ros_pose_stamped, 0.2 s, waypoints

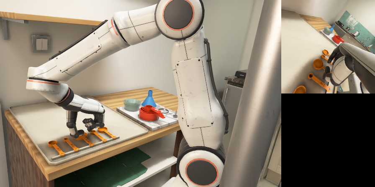R 499 32 916, 0 -13 -99, -2 -99 13, 5, tips 25 48 154, 25 86 157, 9 62 105, -14 57 94, -30 55 85. Base. Camera -110 490 1328, 60 -75 -30, -76 -64 9
pose: {position: {x: 0.4989, y: 0.0321, z: 0.9160}, orientation: {x: 0.998, y: -0.008, z: 0.001, w: 0.064}}
gripper: {position: 0.0050}
thumb: {thumb_x: 0.0247, thumb_y: 0.0475, thumb_z: 0.1543}
index: {index_x: 0.0254, index_y: 0.0859, index_z: 0.1566}
middle: {middle_x: 0.0088, middle_y: 0.0617, middle_z: 0.1055}
ring: {ring_x: -0.0140, ring_y: 0.0572, ring_z: 0.0942}
little: {little_x: -0.0302, little_y: 0.0553, little_z: 0.0848}
base: {forward: 0.0000, left: 0.0000, turn_left: 0.000}

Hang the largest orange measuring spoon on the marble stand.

pose: {position: {x: 0.5006, y: 0.0325, z: 0.9044}, orientation: {x: 0.998, y: -0.008, z: 0.001, w: 0.064}}
gripper: {position: 0.0051}
thumb: {thumb_x: 0.0246, thumb_y: 0.0482, thumb_z: 0.1543}
index: {index_x: 0.0253, index_y: 0.0859, index_z: 0.1566}
middle: {middle_x: 0.0087, middle_y: 0.0619, middle_z: 0.1059}
ring: {ring_x: -0.0133, ring_y: 0.0572, ring_z: 0.0938}
little: {little_x: -0.0294, little_y: 0.0554, little_z: 0.0844}
